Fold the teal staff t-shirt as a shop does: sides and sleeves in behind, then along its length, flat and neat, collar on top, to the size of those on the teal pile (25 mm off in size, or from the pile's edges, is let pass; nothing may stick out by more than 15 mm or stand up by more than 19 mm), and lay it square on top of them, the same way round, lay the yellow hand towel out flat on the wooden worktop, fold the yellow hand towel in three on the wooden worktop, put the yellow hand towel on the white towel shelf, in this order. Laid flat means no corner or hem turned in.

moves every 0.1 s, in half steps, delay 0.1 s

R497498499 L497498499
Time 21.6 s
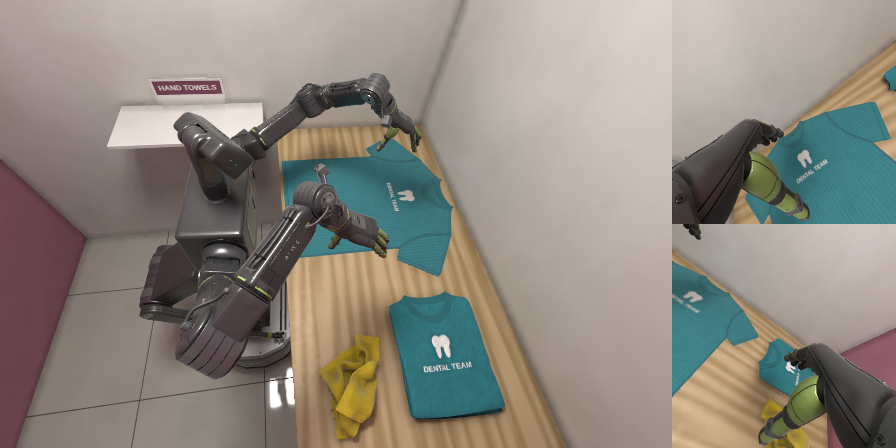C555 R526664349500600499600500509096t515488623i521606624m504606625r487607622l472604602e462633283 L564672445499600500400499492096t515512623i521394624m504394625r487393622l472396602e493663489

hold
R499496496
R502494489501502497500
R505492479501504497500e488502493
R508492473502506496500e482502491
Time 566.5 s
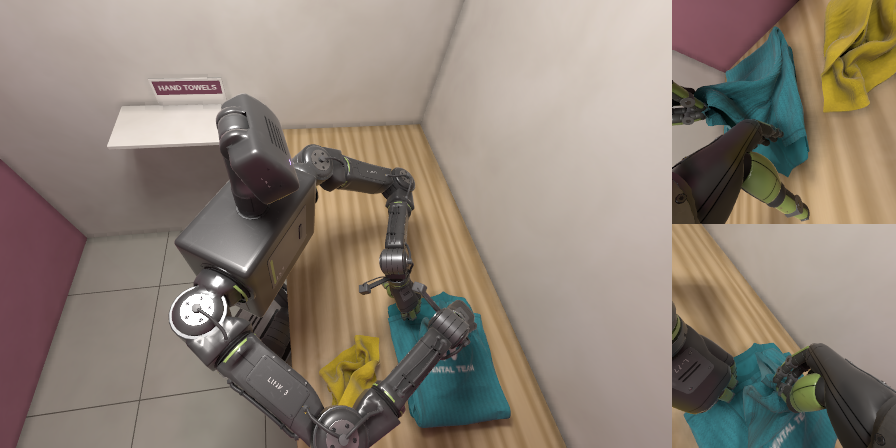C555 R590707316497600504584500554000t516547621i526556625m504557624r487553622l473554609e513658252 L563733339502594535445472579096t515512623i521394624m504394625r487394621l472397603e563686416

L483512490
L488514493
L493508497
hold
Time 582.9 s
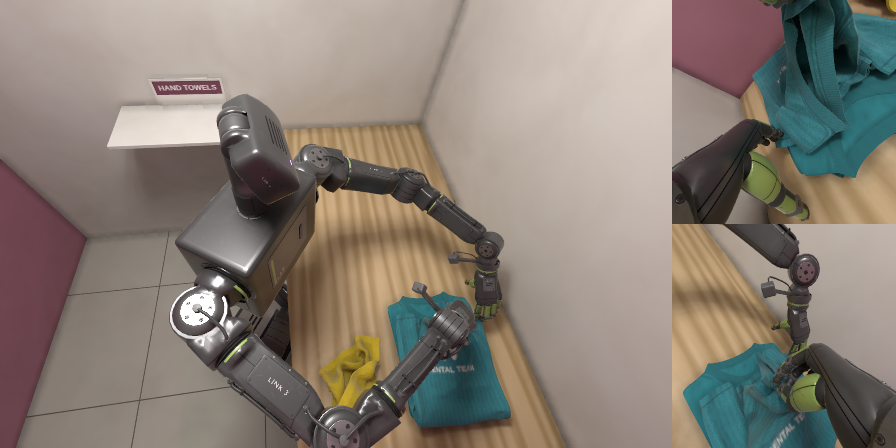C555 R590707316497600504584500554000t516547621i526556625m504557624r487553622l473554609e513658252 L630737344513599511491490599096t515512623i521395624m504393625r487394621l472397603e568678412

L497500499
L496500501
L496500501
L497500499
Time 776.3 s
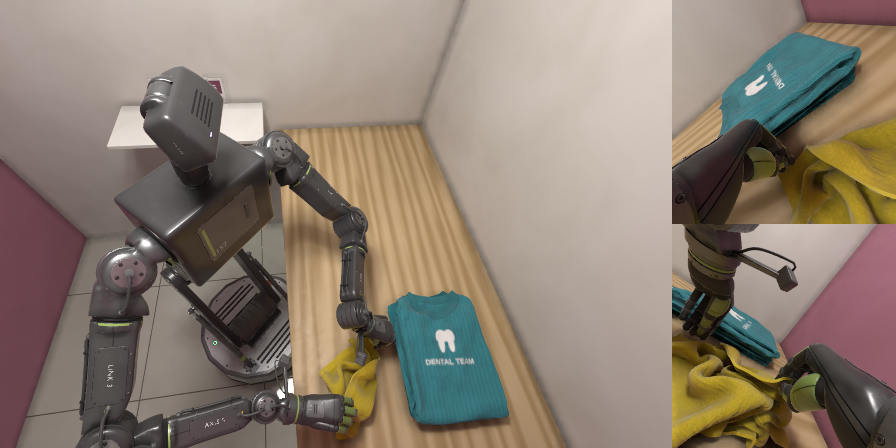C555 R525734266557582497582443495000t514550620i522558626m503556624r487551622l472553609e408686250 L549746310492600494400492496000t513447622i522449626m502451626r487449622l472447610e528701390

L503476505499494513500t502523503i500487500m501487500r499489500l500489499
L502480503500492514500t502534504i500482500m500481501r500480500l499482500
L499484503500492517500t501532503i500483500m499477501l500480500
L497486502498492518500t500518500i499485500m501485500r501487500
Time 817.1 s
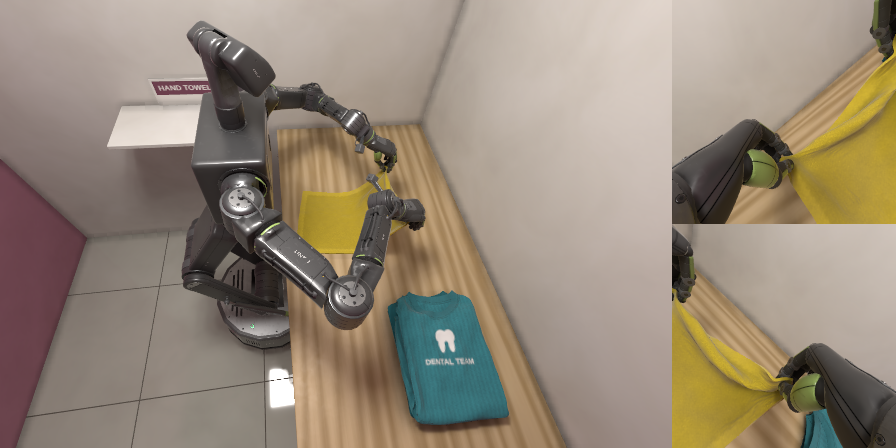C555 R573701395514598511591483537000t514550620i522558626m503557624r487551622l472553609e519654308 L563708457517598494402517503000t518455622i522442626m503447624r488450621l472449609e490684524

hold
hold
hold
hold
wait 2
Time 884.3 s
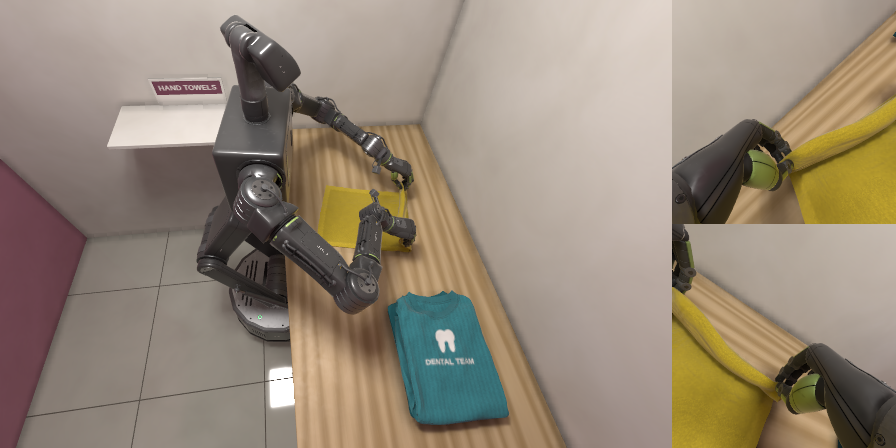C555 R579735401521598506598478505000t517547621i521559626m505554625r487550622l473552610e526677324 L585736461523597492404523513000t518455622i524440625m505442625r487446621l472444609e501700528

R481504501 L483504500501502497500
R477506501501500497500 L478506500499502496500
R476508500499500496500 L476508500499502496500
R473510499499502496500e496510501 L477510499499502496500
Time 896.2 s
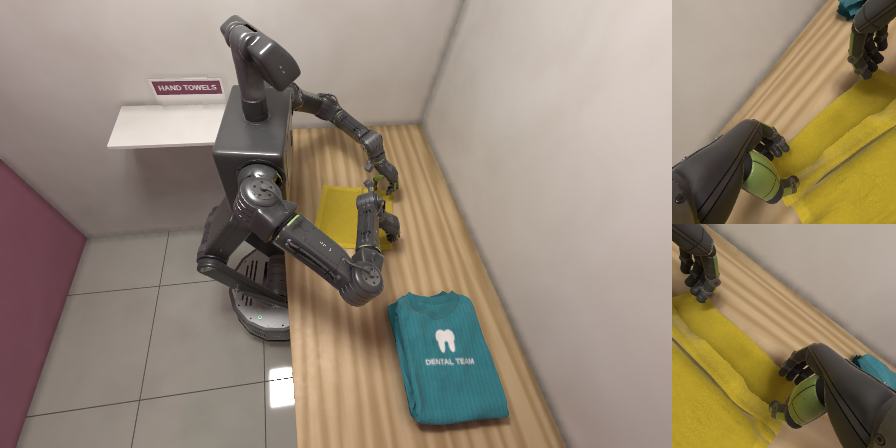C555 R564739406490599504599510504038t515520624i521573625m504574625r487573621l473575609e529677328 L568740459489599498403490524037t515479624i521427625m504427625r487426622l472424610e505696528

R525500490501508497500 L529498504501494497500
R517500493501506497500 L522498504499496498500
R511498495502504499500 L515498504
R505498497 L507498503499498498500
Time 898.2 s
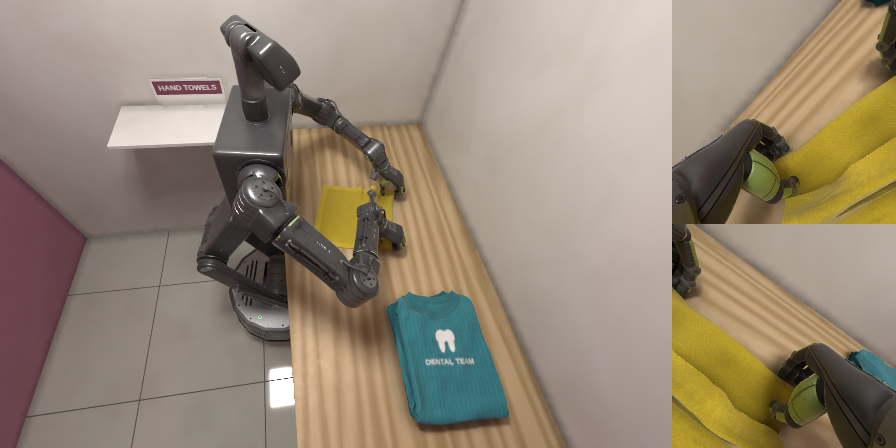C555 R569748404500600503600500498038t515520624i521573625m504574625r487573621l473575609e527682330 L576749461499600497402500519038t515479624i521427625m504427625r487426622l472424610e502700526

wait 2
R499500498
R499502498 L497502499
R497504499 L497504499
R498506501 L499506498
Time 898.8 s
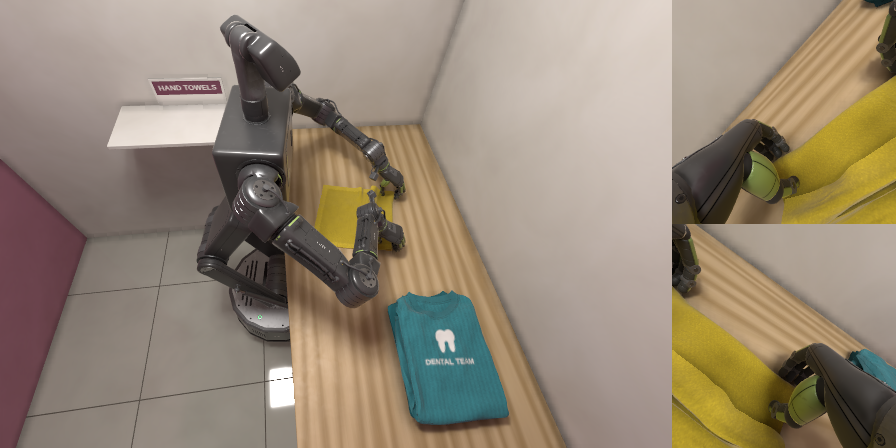C555 R569749404500600503600500498038t515520624i521573625m504574625r487573621l473575609e527682330 L576750461499600497402500519038t515479624i521427625m504427625r487426622l472424610e502700526

R498506501 L499504498
R497504499 L497504499
R499504498 L497504499
R499506498 L499504498
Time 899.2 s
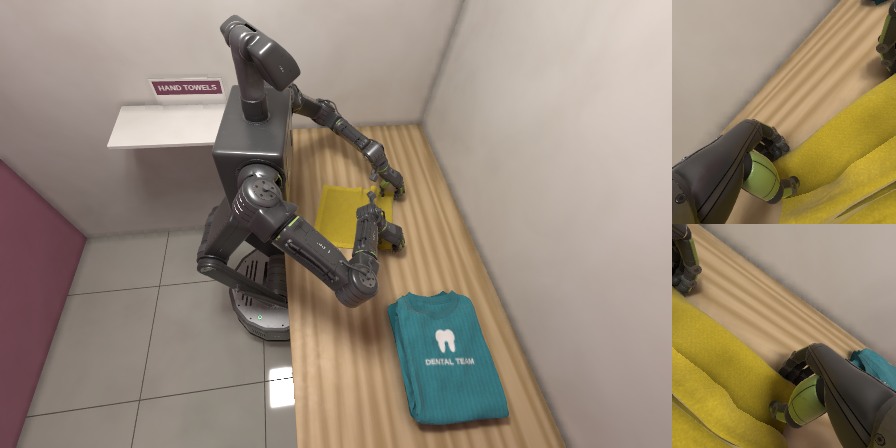C555 R569750404500600503600500498038t515520624i521573625m504574625r487573621l473575609e527683330 L576751461499600497402500519038t515479624i521427625m504427625r487426622l472424610e502701526

L499504498t500501500
hold
L497504499
L497506499
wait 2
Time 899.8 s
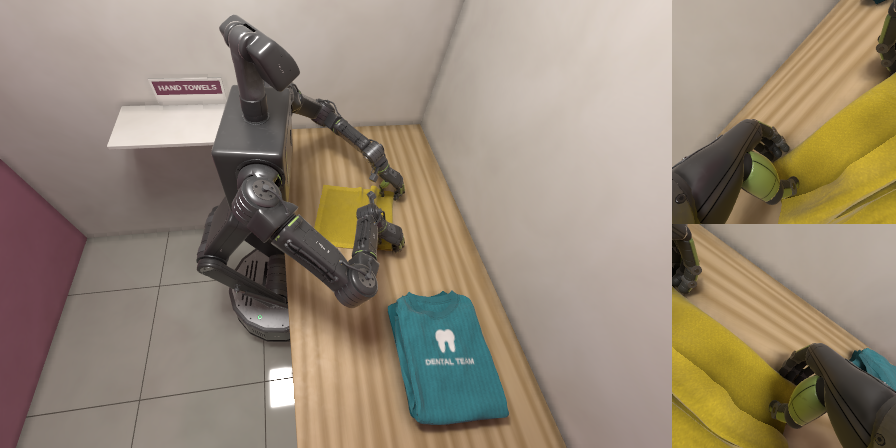C555 R569750404499600503600501498038t515520625i521573625m504574625r487573621l473575609e527683330 L576751461499600497402500519038t515480624i521427625m504427625r487426622l472424610e502701525

hold
Rt501500501
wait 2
Rt501504499i500499500r500495500l500495500 Lt501494500i500502500m500501500r500505500l500505500
Rt501511498i500495500m500497500 Lt502481496i500509498m500504499
Rt501505499i500499500m500499500 Lt503469491i499515497m500508498r500505500
Rt501512498i500496499m500498499 L498504501t503470490i499515496m500509498r500504500l500503500
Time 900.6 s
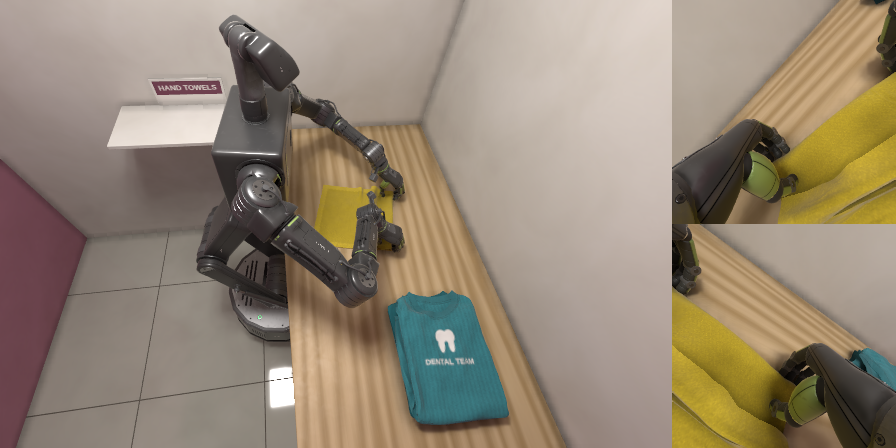C555 R569750404499600503600501498031t515525624i521570625m504572625r487569621l473571609e527683330 L576752461499600497402500519018t516465621i521434624m504430624r487430622l472429610e502701525

Rt501517496i500493498m500496499r500498500l500498500 L500502500t501486496i500508499r500504500l500504500
R499504498t501513497i500495499m500497499 Lt500499500i500505499m500503500r500505500l500505500
Rt500505499i500498500m500498500l500498500 L499502498t499502502i500503500m500502501r500505500l500505500
Rt500497502m500499501r500498500l500497500 L497504499t498504502l500504500
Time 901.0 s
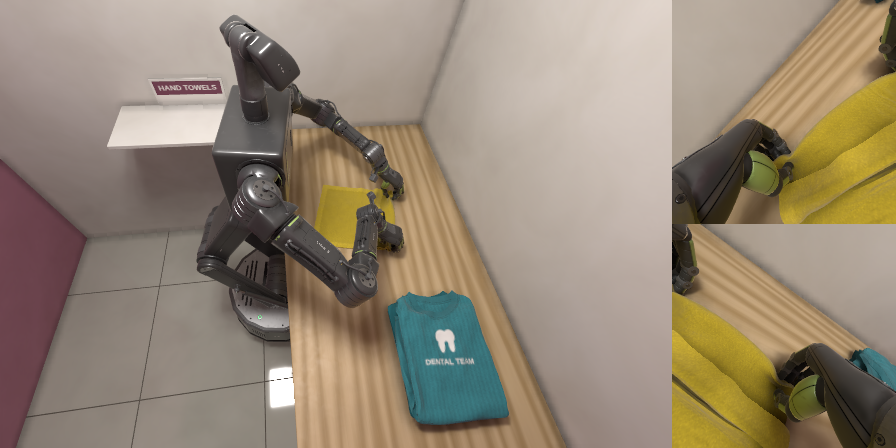C555 R569750404500600503600501498016t516537621i521566624m504569624r487567621l473569609e527683330 L576752461499600497402500519011t517460621i521435624m504434624r487436622l472434610e502701525

R499502498t500495502i500501501 Lt498506502i500501500
R499504498t500495502r500498500 L496506501t498506502r500502500l500502500
Rt499495502r500498500l500498500 Lt499507502i500501501
Rt499495502r500498500 Lt499507502i500500501
Rt499494502l500499500 Lm500500501
R496506498t499492501i500501500r500502500l500502500 Lt499509502i500498500m500498500r500496500l500496500
Rt499490501i500502500m500501500r500505500l500505500 Lt499512503i500496500m500497500r500493500l500493500
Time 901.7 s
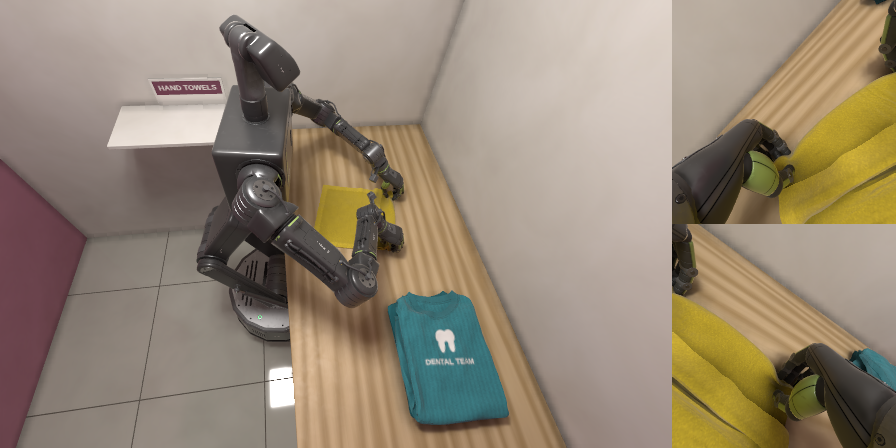C555 R570750404500600503600500498018t516535623i521567625m504569625r487564621l472566609e527683330 L577752461500600497402500519014t516463622i521435625m504435625r487439622l472437610e502701525

Rt499490502i500503501r500506500l500506500 Lm500496500r500492500l501492500
Rt499489502 Lt499513503
R494504499t499489502 Lt498514503
Rt500497501i500498499m500499500r500494500l500495500 Li500501500m500502500r500501500l500501500
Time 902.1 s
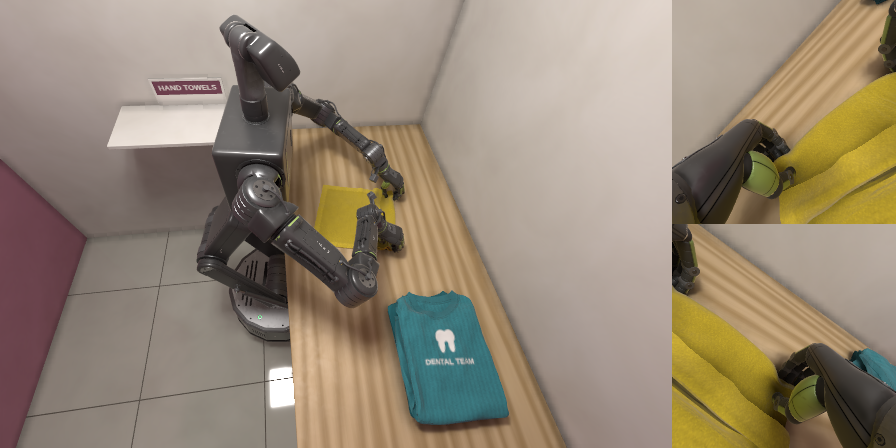C555 R570750404500600504600500498024t515531623i521569626m504569625r487570621l472571609e527683330 L577752461500600497402500519021t516467623i521431625m504431625r487431622l473429610e502701525

R496506498499500498500t501506499i500494498m500497499 Lt498513503
Rt501513497i500491498m500496499 L494506502t499512502
Rt502517496i500491498m500495499 Lt499512502
R499504498t503524491i500488497m500494498l500499500 Lt500501500i500501500r500505500l500506500
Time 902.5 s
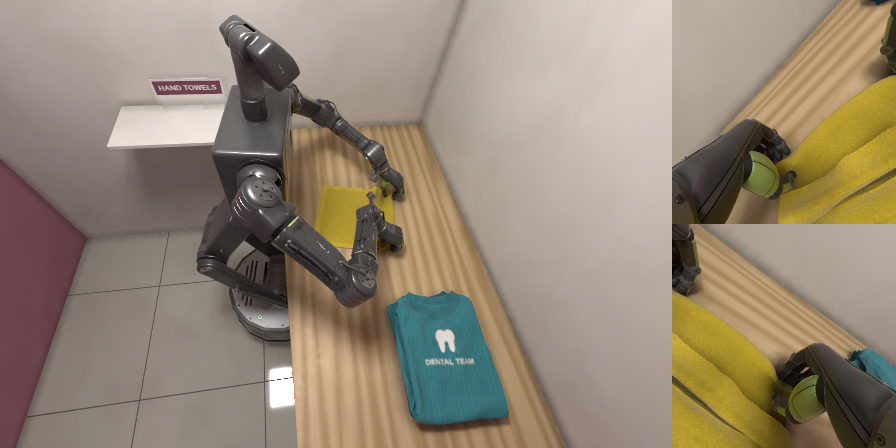C555 R569750404500600503600500498016t516535622i521563624m504567624r487564621l472566609e527683330 L576751461500600497402500519026t515473624i521432625m504433625r487432622l473430610e502701525

Rt502522491i499488496m500493498r500499500l500498500 Lt501489498i500505499m500503499
R499504498t501514494i499491497r500497500l500497500 Lt500495499i500502500m500501500r500505500
Rt500505499i499494499m500496500l500497500 L496506501t501485496i500507498m500504499
Rt500501500i500496499m501498500r500497500l500497500 Lt500499500i501500500m501500500r500502500l500502500
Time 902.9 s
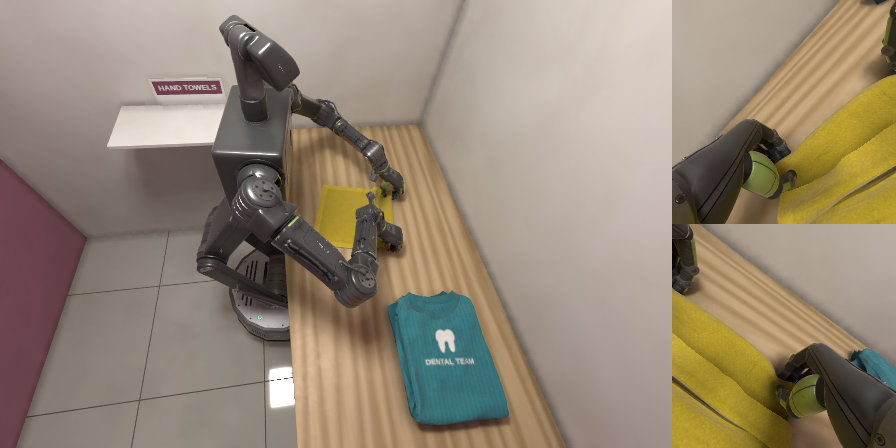C555 R569750404501600503600499498004t516543620i520561624m504564624r487561621l472564609e527684330 L576751461499600497402500519017t515467623i521436625m504435625r487437622l472436610e502701525

Rt500498501i500497500 Lt500495499i500503500m500502500
R498506497t500497502i500498500m500498500r500498500l500498500 Lt501489496i500507498m500504499r500502500
Rt499496502i500499500m500499500 Lt502478491i499513496m500507498
R496506498t499495502 Lt502480492r500502500l500501500
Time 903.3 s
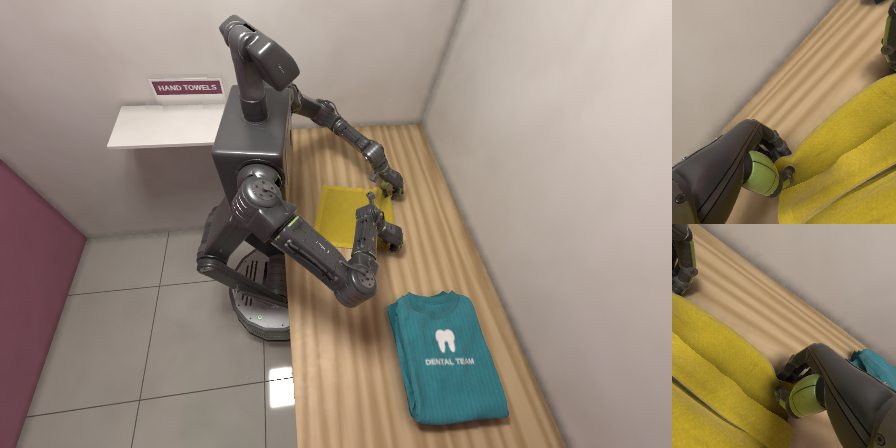C555 R570750404501600503600499498006t516541621i521561625m504563625r487560621l472561609e527683330 L576752461499600497402500519010t516463622i521439624m504437624r487439622l472437610e502701525

Rt499495502r500499500l500499500 Lt501485495i500509498
Rt499494502i500500501 Lt501489496i500508498m500503499r500502500l500502500
Rt499494502 L498504501t501492498i500506499m500503500l500502500
Rt499493502i500501500 Lt500496499i500504499m500502500r500502500l500502500
Rt499494502i500501500r500499500l500499500 Lt500499500i500503499m500501500
Lt499500500i500503499m500501500r500502500l500502500
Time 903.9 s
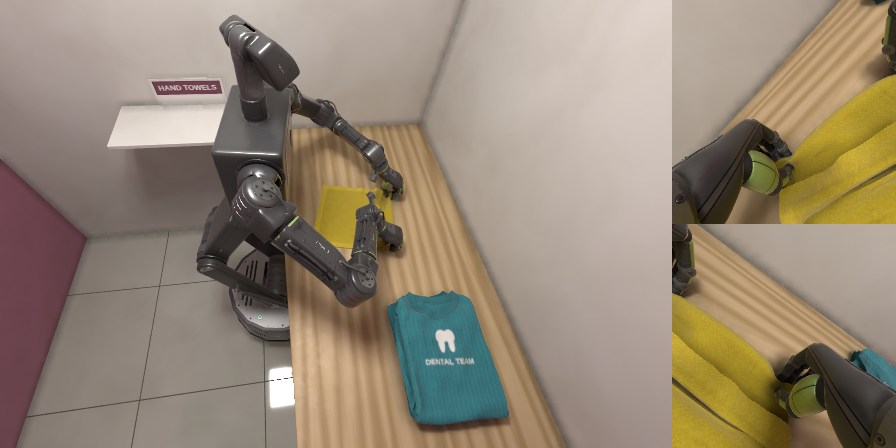C555 R570750404501600503600499498008t516540622i521562625m504563625r487558622l472559609e527683330 L576752461500600497402500519008t516462622i521439625m504439624r487443622l472441610e502701525

Rt499500501i500497500m500498500 Lt500496499i500505499m500502500
R496506498t500508497i500493498m500496499 Lt501487496i499509498m500505499
R496504498t501517493i500488496m500493498 Lt502480492i499513496m500507498
Rr500499500l500499500 Lt502481493
Rt503525487i499484493m500491496 L497504499t503471485i499519492m501509496r500501500l500501500
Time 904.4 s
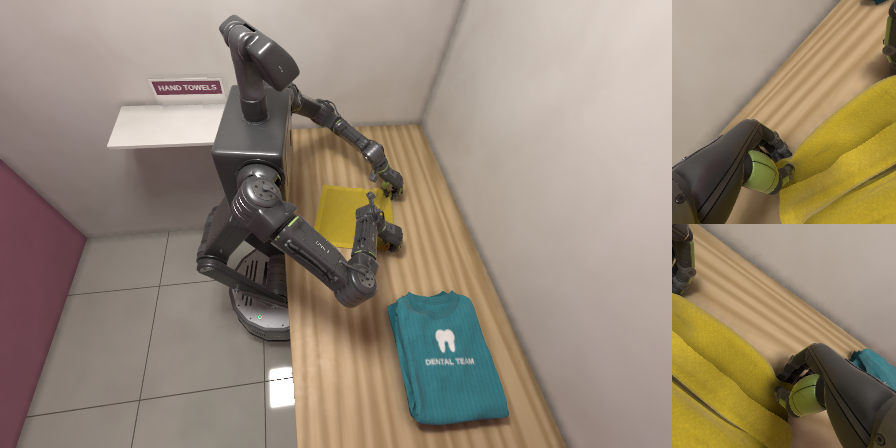C555 R569750404501600503600499498003t517542622i521559625m504561625r487557622l472559609e527683330 L576751461500600497402500519005t516460622i521440625m504441624r487444622l472442610e502701525

Rt504531481i499480491m501489495r500499500 Lt504469483i499520491m501510496
Rt504532481i499479491r500499500 Lt504466480i499522490m501510496r500502500
Rm501489495 Lt505466480i499523490m500510496
Rr500499500l500499500 Lt505465480i500523490l500501500
Rt503531481i497478490m500488495r500498500 Lm500510496
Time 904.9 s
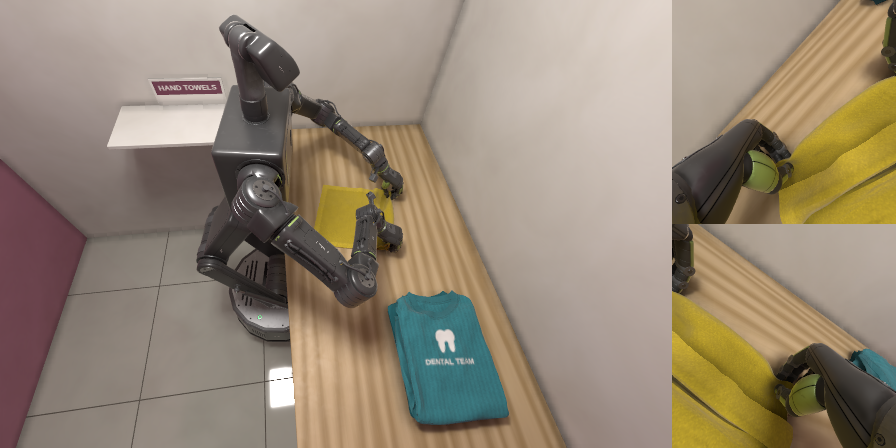C555 R570750404501600503600499498001t518544621i523559625m505561624r487557622l472558609e527683330 L576751461500600497402500519002t517459622i524441625m504442624r487445622l472443610e502701525

Rt503532481 Lm501511496r500502500l500502500
R498506497l500499500 Lt504466479i493522490m501512495
R498506497m501488495 Ll501502500
Lt504466479
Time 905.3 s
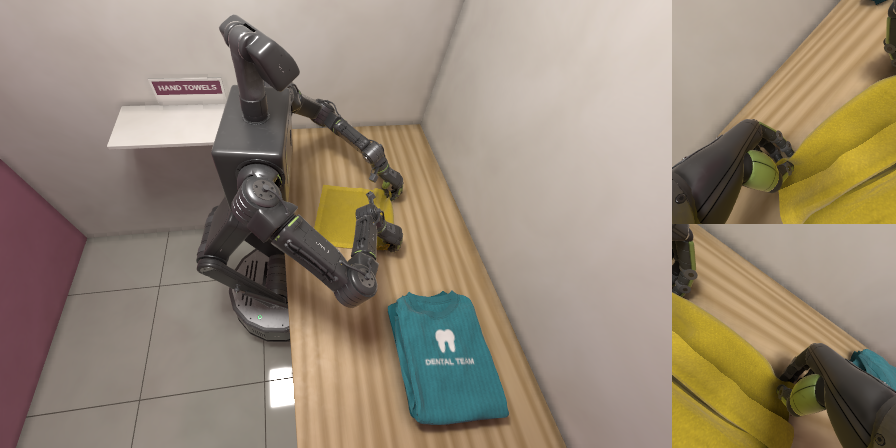C555 R570750404501600503600499498001t514545621i516560624m504560625r487555622l472557609e527683330 L576751461500600497402500519000t516458622i525442625m504443624r487446622l472445610e502701525

hold
Li496523489
Lt505466479r500501500
R496504498i503477490 L498502504i496524489
R498498497 L498498504
R499492498499500503500 L499490503
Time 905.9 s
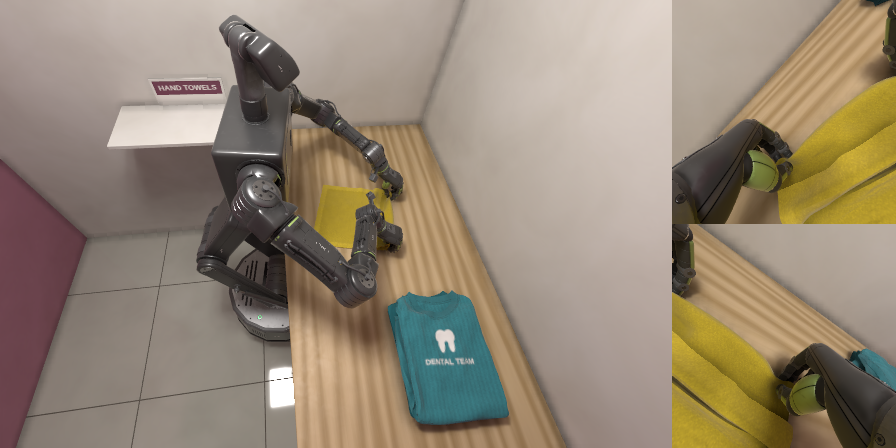C555 R570750404501600503600499498000t518545621i524559625m505561625r487555622l472557609e527683330 L576751461499600497402500519000t516457622i523442625m504443624r487447622l473446610e502701525

R500484500i495477490m500487494r500499500l500499500 L498482501t505465479m501512495
R499474498m500487495 L500474500
R502466499 L502466499r500501499l500501500
R503464498502502499500t504530481r500499500 L502462499501500497500i496524489
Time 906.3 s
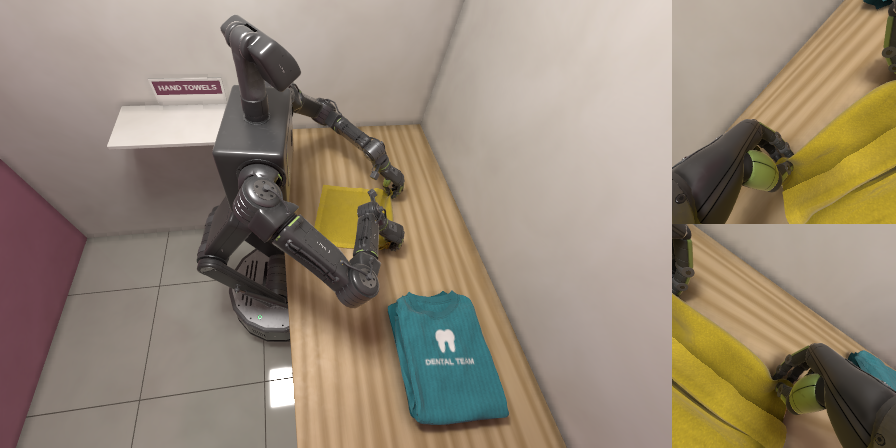C555 R570745404500600503600500498000t517546621i527558625m504560625r487554622l472556609e527681329 L577746461499600497402500519000t516457622i524442625m504443624r487448622l473446610e503699526

R503464498501502497500t504531481m501487494r500498500l500499500 L502464499499500496500
R503464498501500497500i493478490 L504466499r500501500
R504466499499500496500e507480495 L504464499501500497500i498525489m501512495
R503466498i494477490 L504464499499500496500
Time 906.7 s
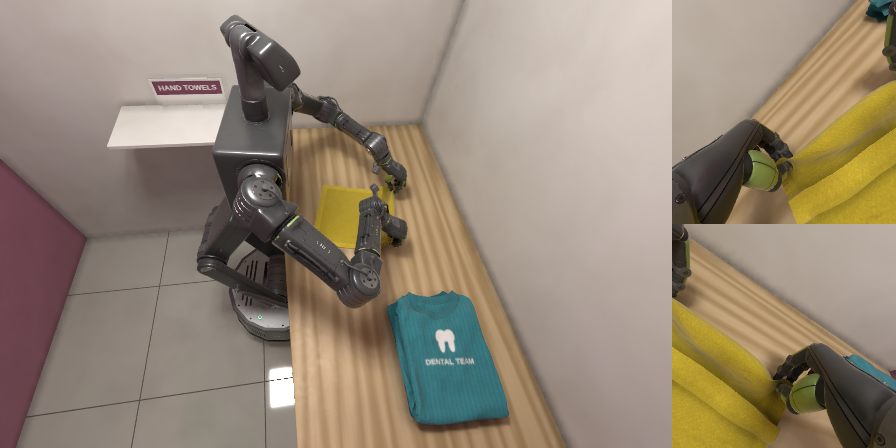C555 R571737404503600503600497497000t514547621i522559625m504560625r487553622l472555609e528678328 L578738461502600497402503519000t514457622i521442626m503443624r487449621l473447610e504697527

R502464499501500497500i497475489m500486494l500499500 L502464499499500496500t506465478i498525488
R500464500501500497500 L499464498t507464478i499525488m502513495l500501500
R499464498499498496500t507532480 L497464499501500497500
R499466498r500499500 L497464499499500496500
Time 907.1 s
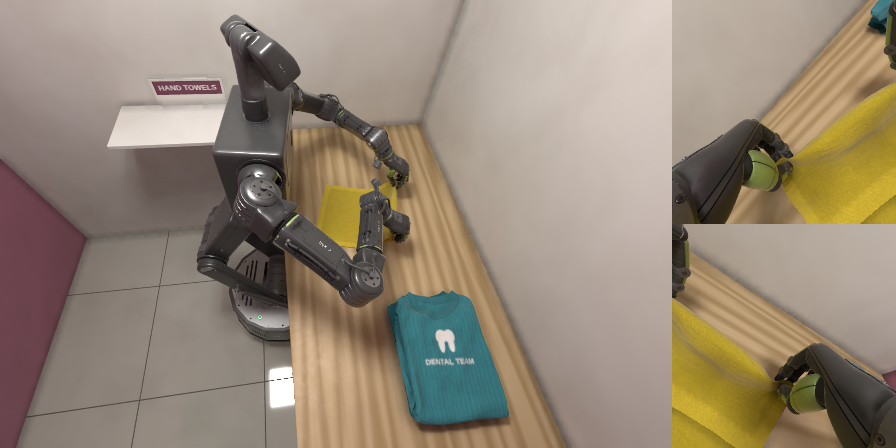C555 R572729403505600503600495498000t515547621i523559626m503559626r487552622l472554609e529675327 L578731461505600496402505519000t515457622i521442626m504444625r487449621l473447610e505695528

R497466499501500497500i496475488 L497464499i498526488r500501500
R497464499l500499500 L497464499499500498500
R496464501501500497500m502485493 L496464501499500498500t506463478
R494464499499500496500e506482501 L496464501499500496500l500501500
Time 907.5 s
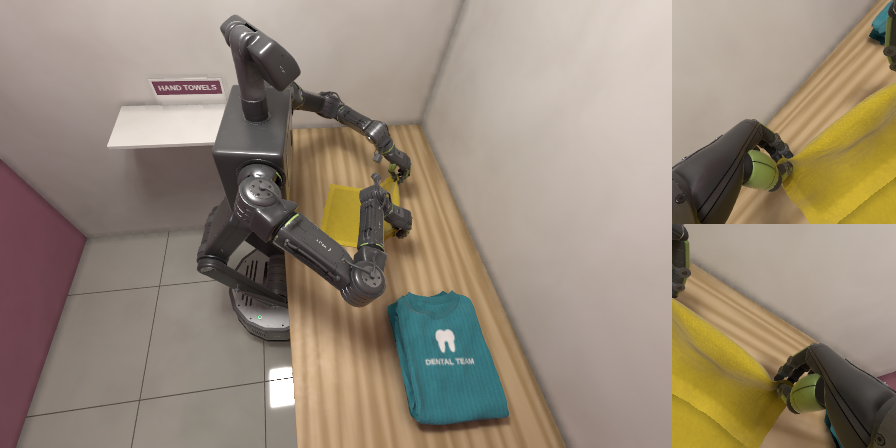C555 R572722404507600504600493498000t515547621i524559626m503559626r487552622l472553609e530672326 L578723461507600495402507519000t515457623i522442626m504444625r487450621l473448610e506693529

R494464499e506478498 L494464499m501513494
R494466499499500498500 L494466499501500497500t506463477
R496464501501500497500 L494464499
R493466500501500497500 L493466500499500498500
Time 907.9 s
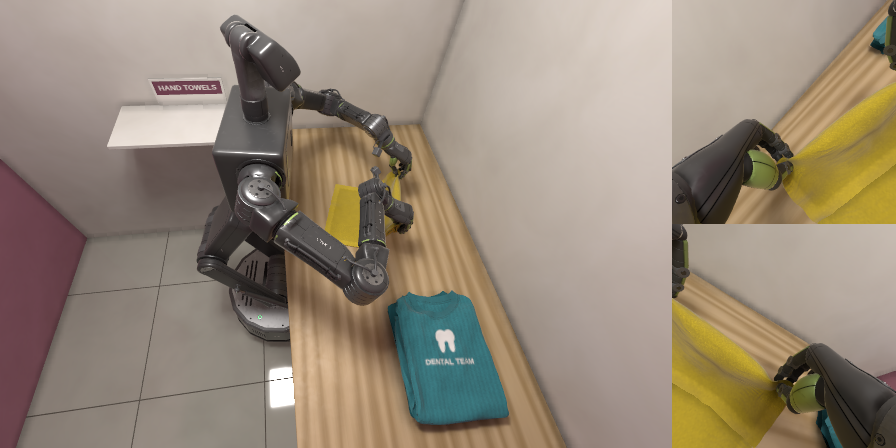C555 R571716404509600503600491498000t515547621i524559626m504559626r487552622l472553609e531668326 L577717461508600496402509519000t516457623i522442626m505443626r487450621l473449610e508691529

R493466500 L493466500498500497500e506484508
R491466501499500498500 L490466500
R488466501499500498500 L488466501501500497500
R488464501499500496500 L488464501
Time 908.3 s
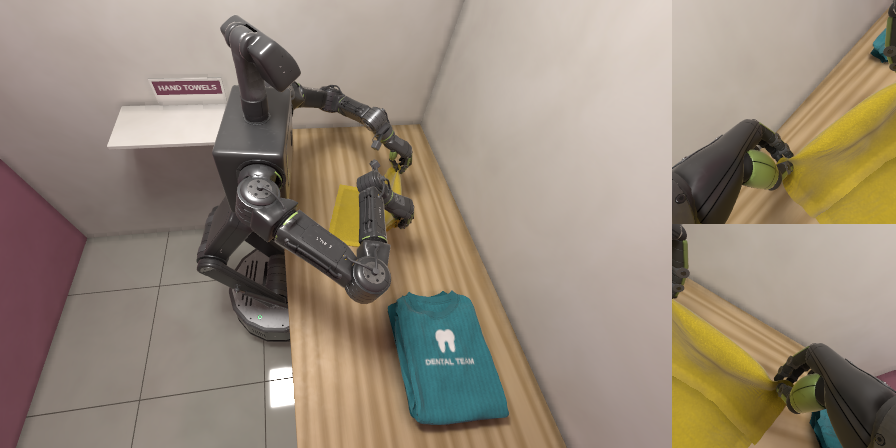C555 R569709404511599503599489498000t515547621i524559626m504559626r487552622l472553609e531665326 L576710461511599495402511519000t516457623i522442626m505443626r487450621l473449610e509688531

R486466500 L486466500501500497500
R486470500 L483470500
R486474500501500497500e503484501 L486472500499500498500
R487478499e503482501 L488476501
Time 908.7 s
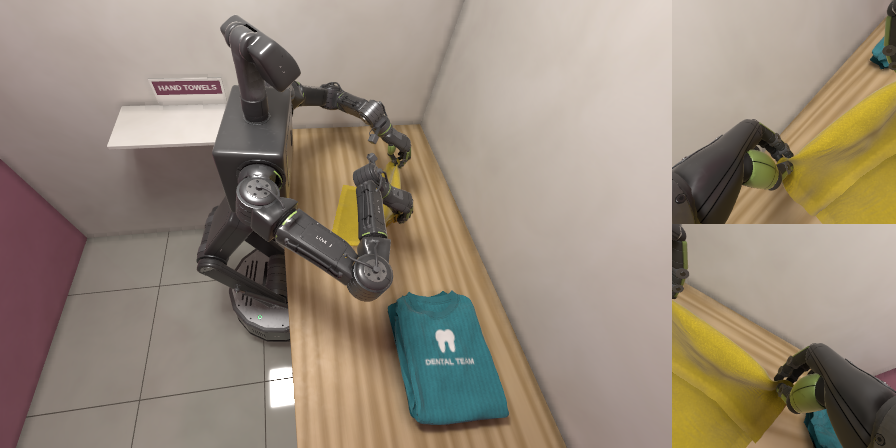C555 R567702404513599503599487498000t515547621i524559626m504559626r487552622l472553609e532662326 L573703461512599495403513519000t516457623i522442626m505443626r487450621l473449610e509686532

R490484500e502490499 L491484501
R494488499 L493490500
R497494499
hold
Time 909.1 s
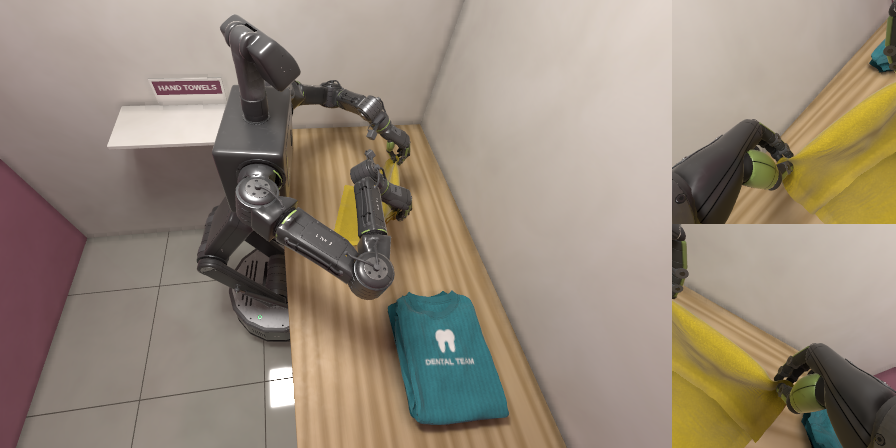C555 R566700404513599503599487498000t515547621i524559626m504559626r487552622l472553609e532660326 L572701461512599494403513519000t516457623i522442626m505443626r487450621l473449610e509685532

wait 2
R497498499
hold
R500498500 L502498499501500497500
R504498499 L506498498
R511498498 L511498498500502500500
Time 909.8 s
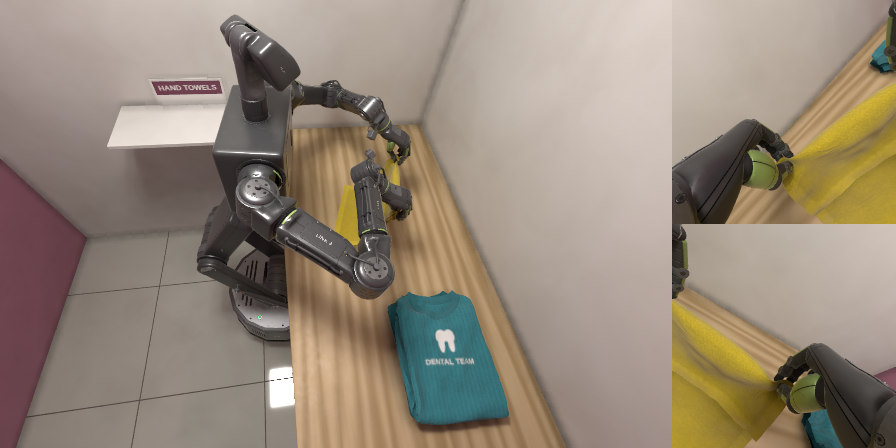C555 R566700404513599503599487498000t515547621i524559626m504559626r487552622l472553609e532661327 L573701462513599495403514519000t516457623i522442626m505443626r487450621l473449610e509685532

R515498497500502500500 L517498496
R519498496 L521498495499502498500
R525500498501502497500 L527498496499502498500
R528500495501504497500 L529500497
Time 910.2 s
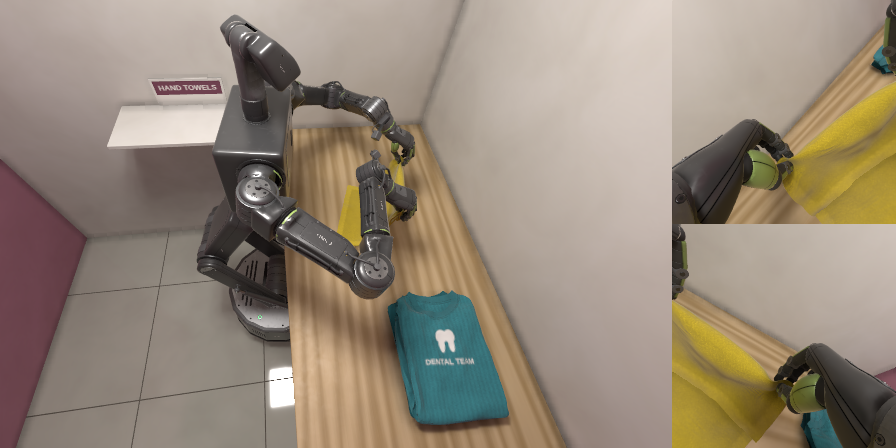C555 R571700404514599503599487496000t515547621i524559626m504559626r487552622l472553609e532661327 L578701461513599494403514520000t516457623i522442626m505443626r487450621l473449610e511685531

R529500497 L530500494500504500500
R528500498502502499500 L528500495
R527500496502504499500 L528500495499502498500
R528500495 L529502497501502497500
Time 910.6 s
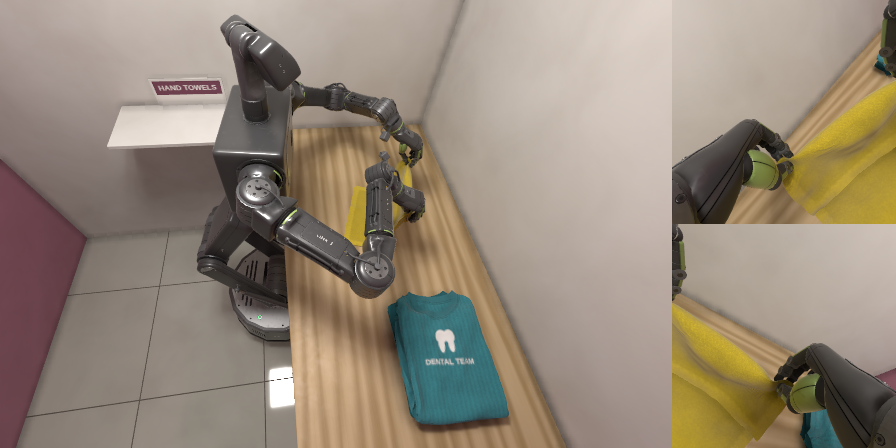C555 R578701403514599503599486493000t515547621i524559626m504559626r487552622l472553609e533661327 L585702460513599493404514522000t516457623i522442626m505443626r487450621l473449610e514685528

R529502497 L529502497
R528504498499500498500e505494507 L528502495
R527504496 L528504495
R528504495 L529504497
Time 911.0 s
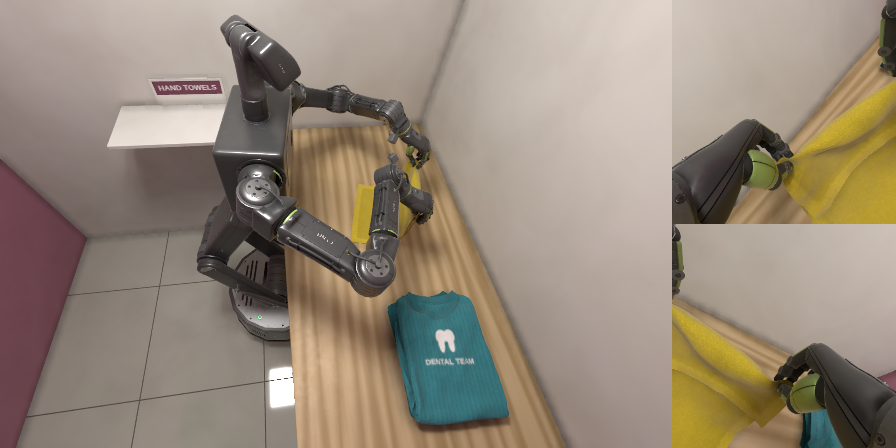C555 R585702403514599503599486493000t515547621i524559626m504559626r487552622l472553609e533661328 L592703459513599494404514523000t516457623i522442626m505443626r487450621l473449610e517686525

R528506495 L529506497
R528508495 L529506497
R528508495 L527508496
R527508496 L525508498
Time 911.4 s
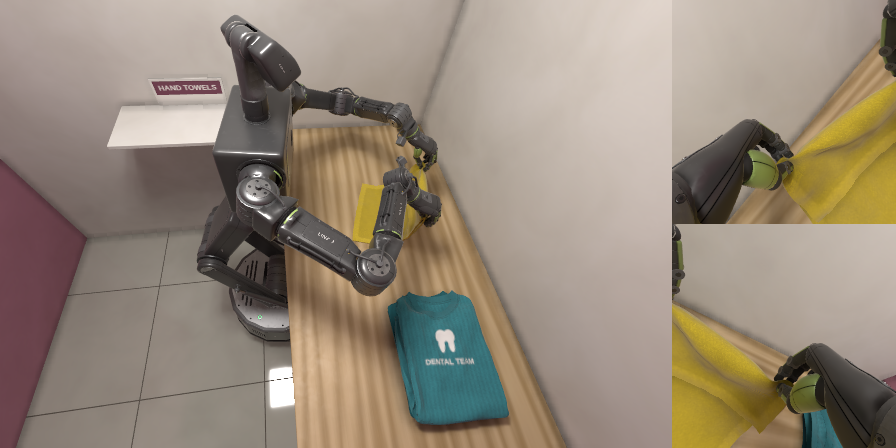C555 R591704402514599503599486493000t515547621i524559626m504559626r487552622l472553609e534662329 L599705459513599494404514523000t516457623i522442626m505443626r487450621l473449610e520686521

R522506497 L522506497
R516504499 L518504498
R511504498 L512502499
R506502498 L506500498
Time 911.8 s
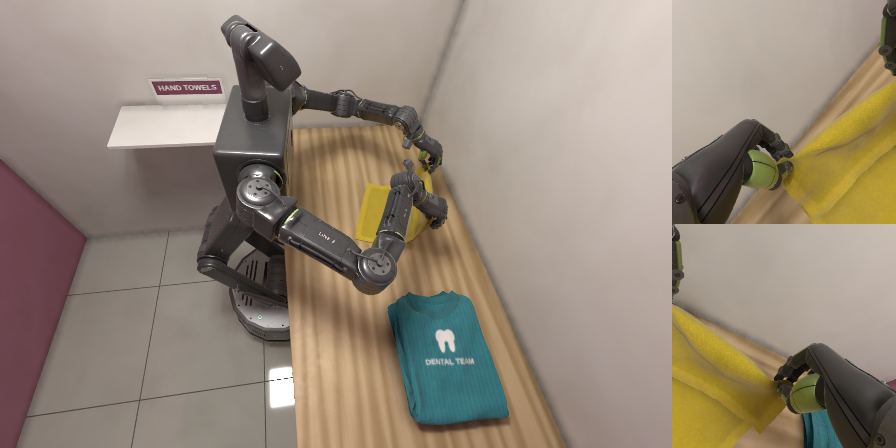C555 R596706401514599503599486493000t515547621i524559626m504559626r487552622l472553609e534662330 L603707458513599494404514523000t516457623i522442626m505443626r487450621l473449610e521686519

hold
hold
hold
hold
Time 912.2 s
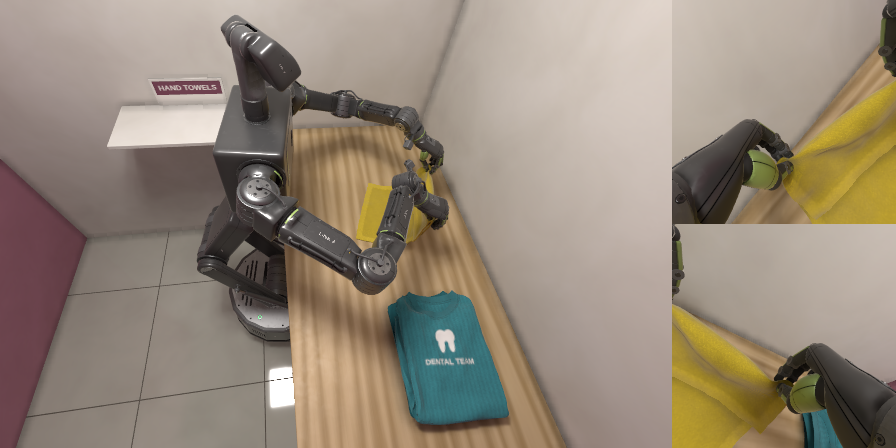C555 R596706401515599503599486493000t515547621i524559626m504559626r487552622l472553609e534663330 L604707458514599494404515523000t516457623i522442626m505443626r487450621l473449610e522686519

hold
hold
L496496501
hold
hold
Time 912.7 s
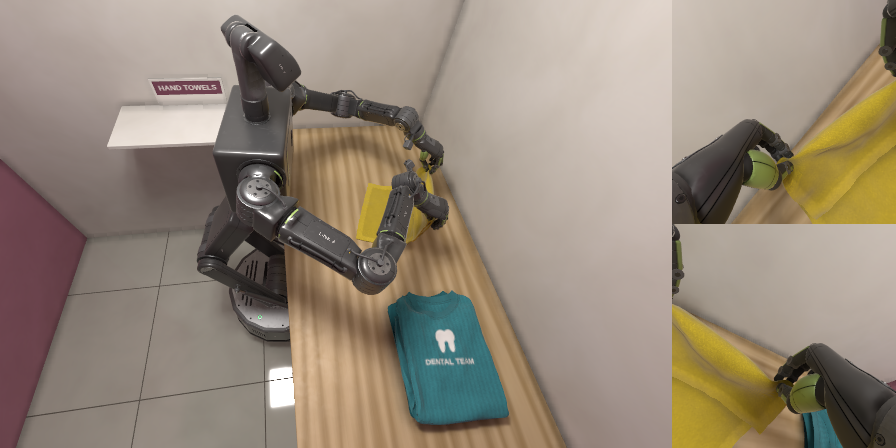C555 R596706401515599503599486493000t515547621i524559626m504559626r487552622l472553609e534663330 L604707458514599494404515523000t516457623i522442626m505443626r487450621l473449610e521686519

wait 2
R494498502 L497498502
R491498504500502500500 L493500505500502500500
R487500509500504500500 L488500508500504500500
R482502512500504500500 L485502510498506501500
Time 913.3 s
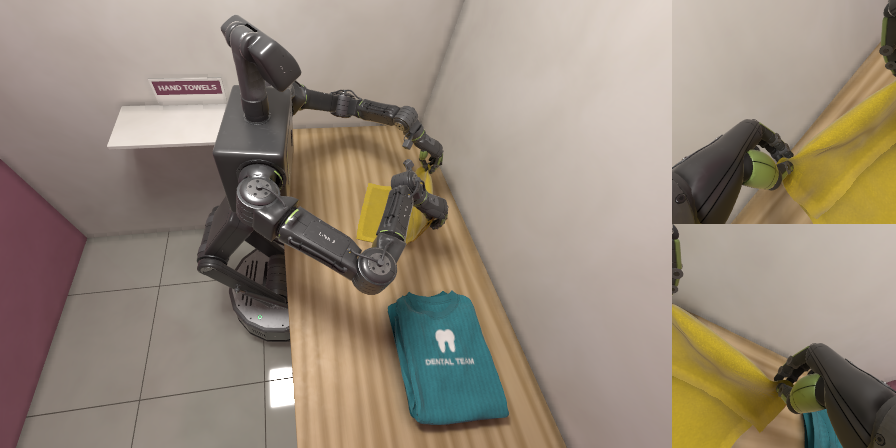C555 R595706402514599503599486492000t515547621i524559626m504559626r487552622l472553609e535663331 L603707459513599493404515524000t516457623i522442626m505443626r487450621l473449610e520686520

R477504513498504501500 L485504513498506501500
R477506513500506500500 L483506511500506500500
R476508511 L482508510501506502500
R477510509500502500500e503502508 L482510510
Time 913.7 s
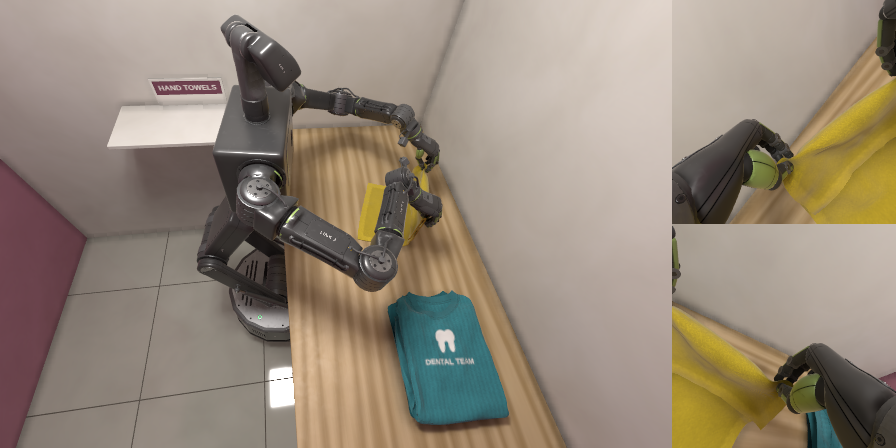C555 R590708405514599502598486488000t515547621i524559626m504559626r487552622l472553609e535665333 L599709462512599492405514529000t516457623i522442626m505444626r487450621l473449610e517686524

R478512507 L483514507500502500500
R480516506 L485516506
R480520506 L485518506
R482520505 L483520504
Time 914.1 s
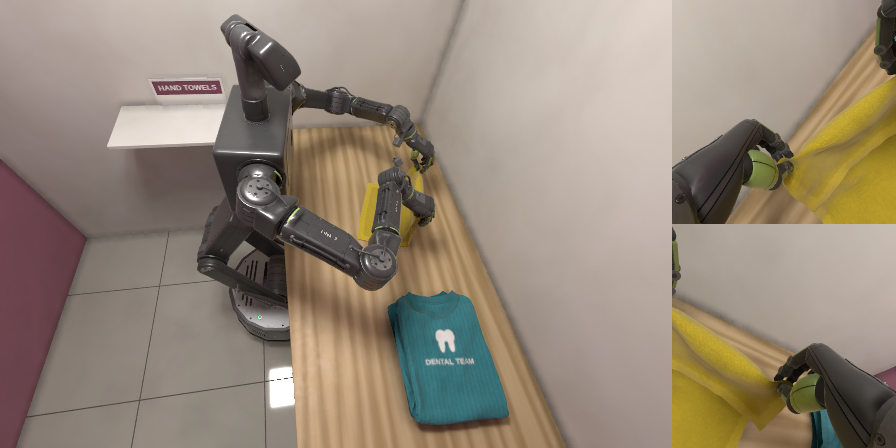C555 R587711407514599502598486488000t515547621i524559626m504559626r487552622l472553609e535666334 L597712463512599492405514529000t516457623i522442626m505444626r487450621l473449610e514688526

R482520505 L483520504
R479520505 L483518504
R479520505 L482520502
R481520504 L482520502499500498500
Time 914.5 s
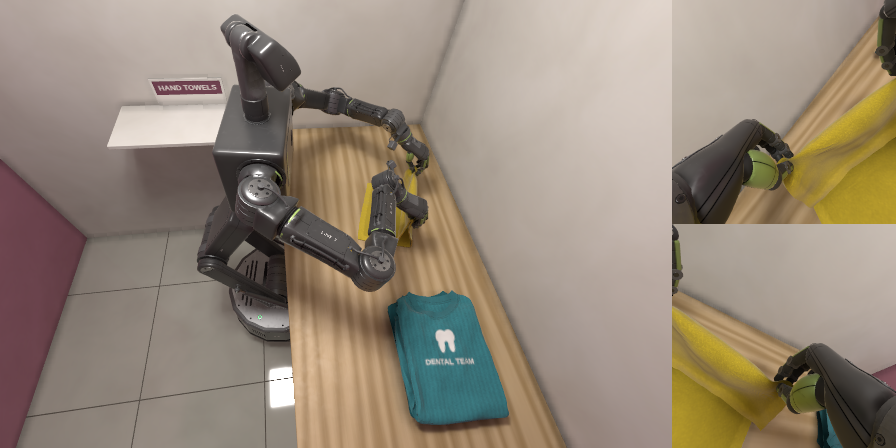C555 R583716408514599502598486488000t515547621i524559626m504559626r487552622l472553609e535670335 L593717465512599492405514529000t516457623i522442626m505444626r487450621l473449610e510690528

R481520501 L482520502
R479520502499500498500 L481518504e486502512
R479516502 L479516502
R478514503e499506503 L479514502501500497500
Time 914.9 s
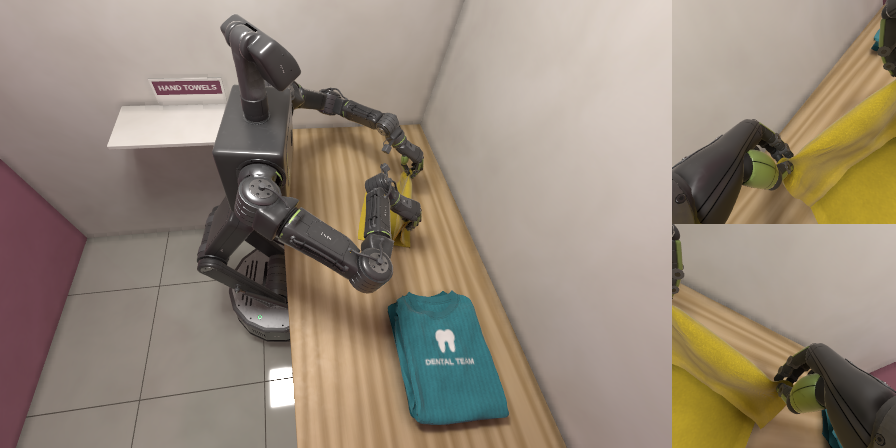C555 R579721409515599501598485488000t515547621i524559626m504559626r487552622l472553609e534673335 L589723465513599492405515529000t516457623i522442626m505444626r487450621l473449610e507691531

R475510502502500499500e498504501 L478512503
R473508504501500497500 L475508502
R472506502 L473506504
R472504505 L473502504499500498500
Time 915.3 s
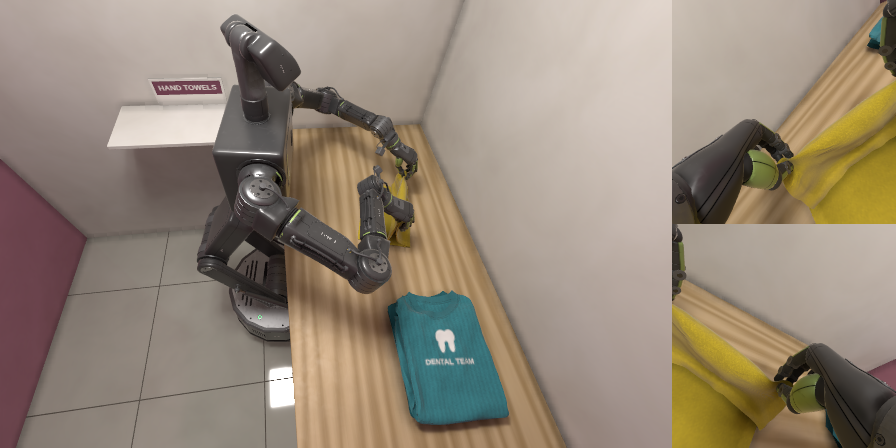C555 R573724410516599501598484488000t515547621i524559626m504559626r487552622l472553609e534674336 L584725466514599492406516529000t516457623i522442626m505444626r487450621l473449610e502692533

R472504505 L472504505
R472506505501500497500 L472504505
R472506505 L472506502
R471506503 L475506502501502497500
